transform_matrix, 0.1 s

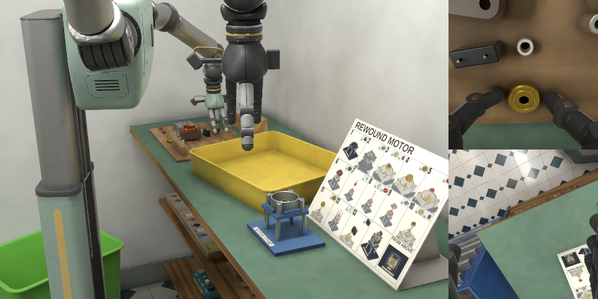R 362 -558 1227, 0 0 -100, 0 100 0, 126, tips 0 -75 145, 23 74 147, 0 74 147, -23 74 147. L 284 769 827, 1 0 -100, -23 97 0, 41, tips 0 31 145, 23 -103 129, 0 -28 146, -23 -102 129. Base. Camera 329 -1548 1528, 0 95 -32, 100 0 -3
right matrix: -1.000 0.000 -0.002 0.362 0.000 1.000 0.001 -0.558 0.002 0.001 -1.000 1.227; gripper: 0.126; thumb: 0.000 -0.075 0.145; index: 0.023 0.074 0.147; middle: 0.000 0.074 0.147; ring: -0.023 0.074 0.147
left matrix: -0.972 -0.234 0.006 0.284 -0.234 0.972 -0.002 0.769 -0.006 -0.003 -1.000 0.827; gripper: 0.041; thumb: 0.000 0.031 0.145; index: 0.023 -0.103 0.129; middle: 0.000 -0.028 0.146; ring: -0.023 -0.102 0.129
base: 0.000 0.000 0.000

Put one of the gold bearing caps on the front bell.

right matrix: -1.000 0.000 -0.002 0.362 0.000 1.000 0.001 -0.558 0.002 0.001 -1.000 1.228
left matrix: -0.972 -0.234 0.008 0.284 -0.234 0.972 -0.004 0.769 -0.006 -0.006 -1.000 0.826; gripper: 0.030; thumb: 0.000 0.025 0.145; middle: 0.000 -0.023 0.146
